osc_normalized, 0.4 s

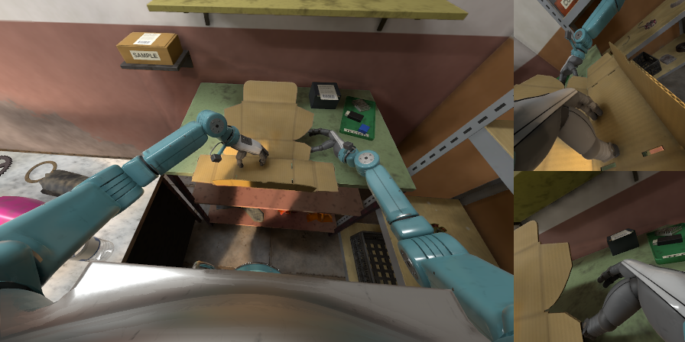R 625 -172 831, 25 87 -42, 96 -27 0, 82, tips 15 -1 124, 21 95 126, 4 95 125. L 508 50 817, 0 0 -100, -23 97 0, 60, tips 16 -9 125, 21 -84 125, 4 -84 125. Base. Head 4 57. Camera 139 5 1339, 54 4 -84, 7 -100 0

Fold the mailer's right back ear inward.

[-0.257, 0.289, 0.101, 0.065, -0.018, 0.149, -0.71, 0.000, 0.000, 0.000, 0.000, 0.000, 0.000, 0.000, 0.000, 0.000, 0.000, 0.000, 0.000, 0.000, 0.000, 0.000, 0.06, -0.006, -0.007, -0.003, 0.000, 0.000, 0.000, 0.000, 0.000, 0.000, 0.000, 0.000, 0.000, 0.000, 0.000]
